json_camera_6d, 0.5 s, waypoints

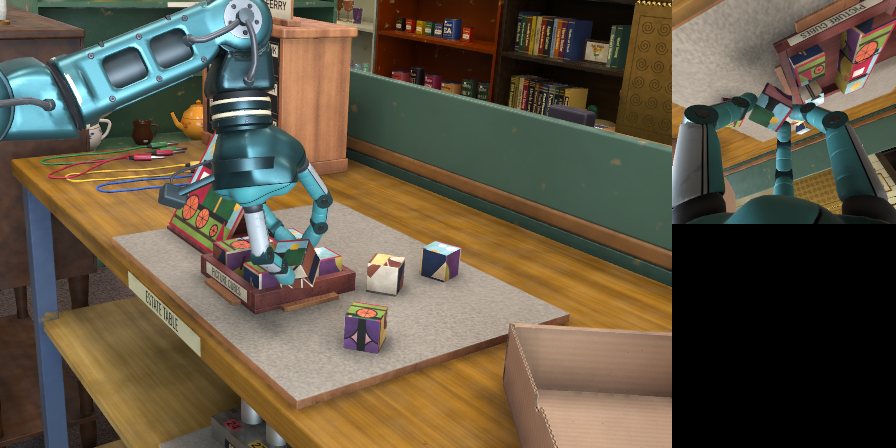R -45 20 876, 31 71 63, 22 -70 68, 32, tips 0 -44 153, 12 7 152, -12 7 152. Base. Camera 406, 4 -94 -33
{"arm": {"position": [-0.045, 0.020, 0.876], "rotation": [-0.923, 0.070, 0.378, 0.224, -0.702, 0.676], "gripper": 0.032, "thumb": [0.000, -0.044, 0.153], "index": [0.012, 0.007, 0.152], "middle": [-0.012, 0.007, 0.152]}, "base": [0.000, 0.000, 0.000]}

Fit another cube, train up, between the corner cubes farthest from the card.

{"arm": {"position": [-0.038, 0.009, 0.885], "rotation": [-0.563, -0.274, 0.779, 0.674, -0.699, 0.241], "gripper": 0.017, "thumb": [0.000, -0.038, 0.153], "index": [0.010, 0.006, 0.151], "middle": [-0.010, 0.005, 0.150]}, "base": [0.000, 0.000, -0.001]}
